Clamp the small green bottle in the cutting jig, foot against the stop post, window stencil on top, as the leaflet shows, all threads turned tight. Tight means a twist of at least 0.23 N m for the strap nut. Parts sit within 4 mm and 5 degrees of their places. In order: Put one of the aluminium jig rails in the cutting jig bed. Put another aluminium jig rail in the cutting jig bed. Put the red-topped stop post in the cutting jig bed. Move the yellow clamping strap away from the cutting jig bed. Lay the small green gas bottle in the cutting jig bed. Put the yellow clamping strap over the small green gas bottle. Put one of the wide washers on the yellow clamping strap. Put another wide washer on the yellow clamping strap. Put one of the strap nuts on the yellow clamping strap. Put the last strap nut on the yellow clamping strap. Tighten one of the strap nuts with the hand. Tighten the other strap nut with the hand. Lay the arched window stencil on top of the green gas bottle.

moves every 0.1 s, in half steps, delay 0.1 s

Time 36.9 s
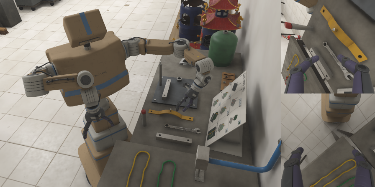C541 R434720437500600500587500549126t500426646i500574647e381643436 L544742486449584479568554551047t500532646i500469646e547673547

L476508385544452472500e408480350
L455518393541446463500e412488385
L444528409534442455500e418500415
L434536424526442450500e423506429
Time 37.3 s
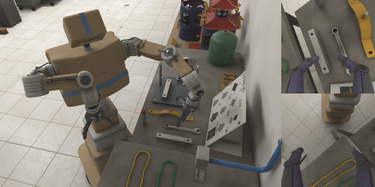C541 R434720437500600500587500550126t500426646i500574647e381643436 L539745464473596494551520583047t500532646i500469646e529666516

L435538442518450454500e422516433
L457524470508470471500
L483510493
hold
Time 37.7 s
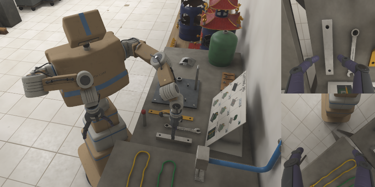C541 R433720436500600500587500550126t500426646i500574647e381643437 L530751453500600500527500596047t500532646i500469646e515668505

hold
hold
hold
L497498508
L496500509
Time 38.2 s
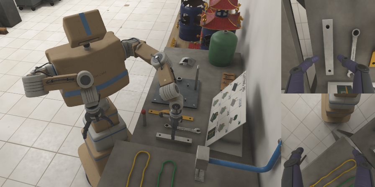C541 R434720437500600500587500549126t500426646i500574647e381643437 L530751453500600500528500596047t500532646i500469646e515668505

hold
hold
hold
L497518505500498500500
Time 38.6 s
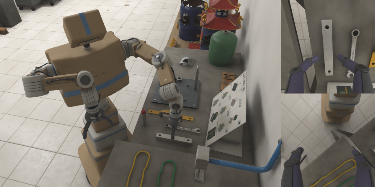C541 R434720437500600500587500549126t500426646i500574647e381643437 L530751454500600500528500596047t500532646i500469646e516668505

L498540506
L498548506
L497542505
L497532505
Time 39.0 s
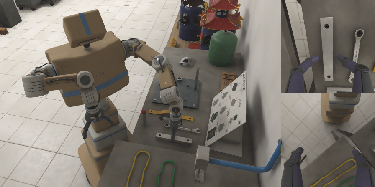C541 R434720437500600500587500549126t500426646i500574647e381643437 L530758454500600500527500596047t500532646i500469646e516672505

L497522505
L497510505
hold
hold
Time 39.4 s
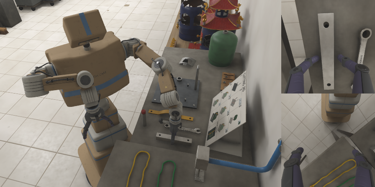C541 R434720437500600500587500550126t500426646i500574647e381643437 L530764454500600500527500596047t500532646i500469646e516676504

hold
hold
L498496503
L498494503
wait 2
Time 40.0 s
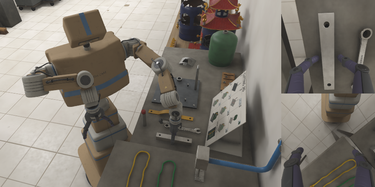C541 R434720437500600500587500549126t500426646i500574647e381643437 L530764454500600500527500596047t500532646i500469646e516676504

hold
Lt500495500i500504500
hold
Lt500495500i500504500
Lt500495500i500504500
Lt500495500i500504500
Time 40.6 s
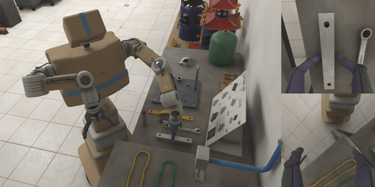C541 R434720437500600500587500549126t500426646i500574647e381643437 L530764454500600500527500596039t500528646i500472646e516676504

Lt500495500i500504500
Lt500495500i500504500
Lt500498500i500504500
Lt500501500i500504501
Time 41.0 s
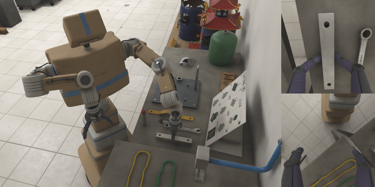C541 R434720437500600500587500549126t500426646i500574647e381643437 L530764454500600500527500596029t500522646i500477646e516676504

Lt500499500i500501500
Lt500487495i500516494
Lt500475489i500531484
Lt500469484i500540476
Li500540477
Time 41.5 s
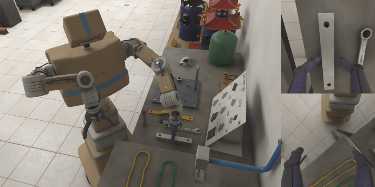C541 R434720437500600500587500549126t500426646i500574647e381643437 L530764454500600500527500596023t500520645i500480645e516676504

L497492505
L497484505
L497466505
L497444505
L497442505
